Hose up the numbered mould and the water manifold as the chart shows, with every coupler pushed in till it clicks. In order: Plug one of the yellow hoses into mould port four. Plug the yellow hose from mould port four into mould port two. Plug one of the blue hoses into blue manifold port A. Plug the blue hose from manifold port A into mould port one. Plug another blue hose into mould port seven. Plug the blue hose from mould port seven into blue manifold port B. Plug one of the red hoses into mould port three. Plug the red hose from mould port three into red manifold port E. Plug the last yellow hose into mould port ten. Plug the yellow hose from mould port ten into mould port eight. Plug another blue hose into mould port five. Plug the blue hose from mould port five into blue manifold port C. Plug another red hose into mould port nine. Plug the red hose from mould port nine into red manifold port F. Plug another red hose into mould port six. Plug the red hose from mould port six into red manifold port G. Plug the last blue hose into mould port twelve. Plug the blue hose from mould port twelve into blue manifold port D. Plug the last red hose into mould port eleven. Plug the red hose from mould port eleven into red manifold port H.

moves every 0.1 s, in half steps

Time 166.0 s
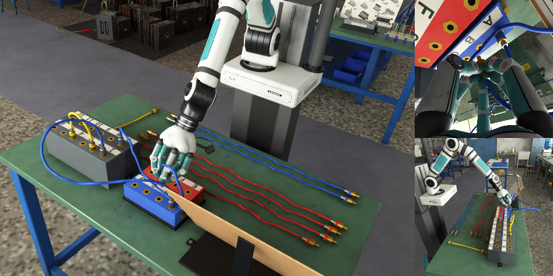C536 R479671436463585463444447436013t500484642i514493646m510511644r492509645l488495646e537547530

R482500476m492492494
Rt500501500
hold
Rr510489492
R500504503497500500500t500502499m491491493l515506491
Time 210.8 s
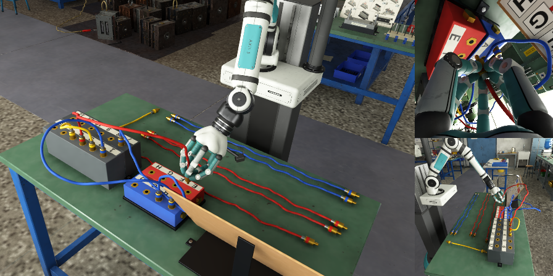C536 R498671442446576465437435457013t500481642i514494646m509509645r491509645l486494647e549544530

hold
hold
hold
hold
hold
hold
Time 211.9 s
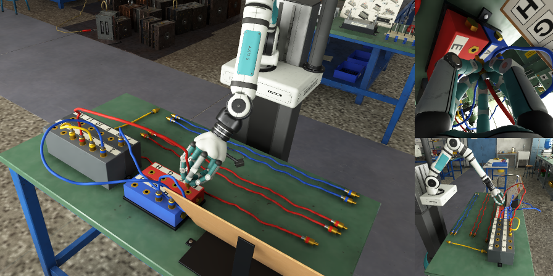C536 R498676442447577465436436457013t500481642i514494646m509509645r491509645l486494647e548546526

R499516504
R499510504
R499510504
R500510503
R500510503
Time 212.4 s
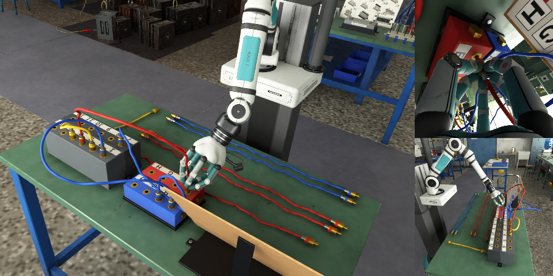C536 R498680442447577465436436457013t500482642i514494646m509509645r491509645l486495647e548548524

R501508504
Rt500501500
hold
hold
R499504504499500499500t500508495i475510482m484483484r514482484l526509481
R501506504496500499500t500517489i464513469m478474472r521473472l536512468
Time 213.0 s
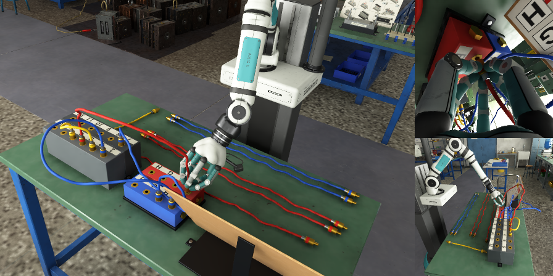C536 R498680442447577464436436457012t500482642i514494646m509509645r492509645l487495647e547549524

R501510504t500518488i462514466m477472469r522471469l538513465
R500512503t500518489
R499514504r522472469
R499520504
R499524504m477472469
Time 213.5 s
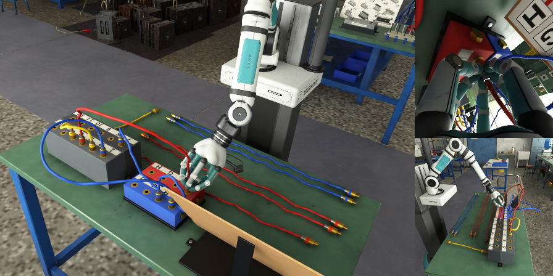C536 R498682442447576463436435458010t500485641i513495646m509508645r492509645l487496646e547549523

R499526501
R500520503
hold
hold
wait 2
R499514504
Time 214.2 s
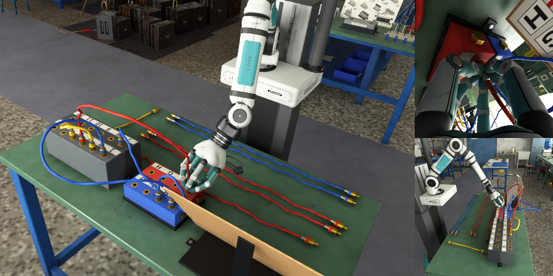C536 R498682442447576463436435458010t500485641i513496646m509509645r492509645l487496646e547550522

R497508503
R500504503
R500500503
R500498503
R500496503
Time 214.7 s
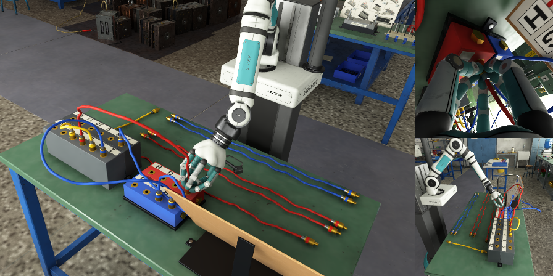C536 R498682442447577464436436458010t500485641i513495646m509508645r492509645l487496646e547550523

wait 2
Rt500515490i466512470m479475473r520474473l535512470
Rt500507497i481507485m488488487r511487487l520507485
Rt500496503i501501497m500504499r499504499l499500497
Rt500492505i509499500m505511502r494511502l491498500
Rt500491505i510498501m505512502r494512502l490497500
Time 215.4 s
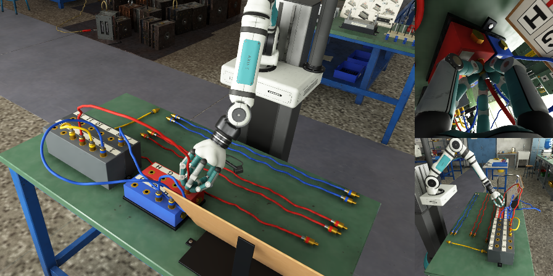C536 R498682442447577463436436458017t500481644i516495645m510512645r490512644l484495645e547549523

R499500504t500492504i509498502m505511502r495510502l490497501
Rt500497502i504499501m502504501r498503501l496499501
Rt500501500i500500501m500500501l500500501
Ri499500500
hold
hold
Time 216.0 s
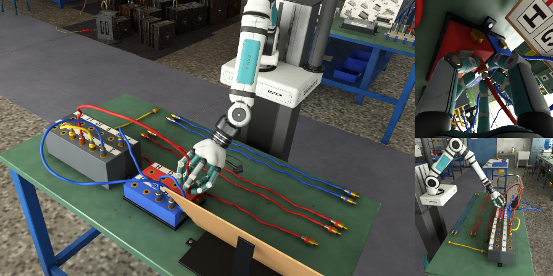C536 R498682442447577463436436458032t500476647i523493647m514520647r486520647l477493647e547549523

hold
hold
hold
hold
R501474504t500499500i501499500m501501500l499500500
R506446509504500499500t500495500i504498500m503504500r497503500l495499500
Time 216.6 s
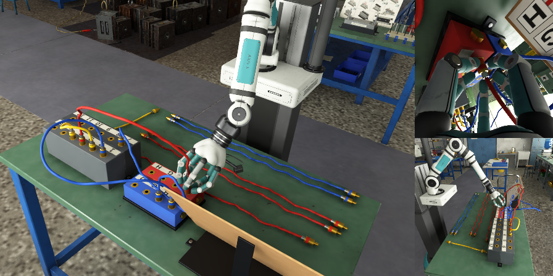C536 R498680442447577463436436458032t500476647i523493647m514519647r486520647l477493647e547548524

R528442523509500497500i505498500r497504500l495498500
R552456542511500494500i504499500
R568470567517500492500
R575482589520500492500
R578490603523500492500
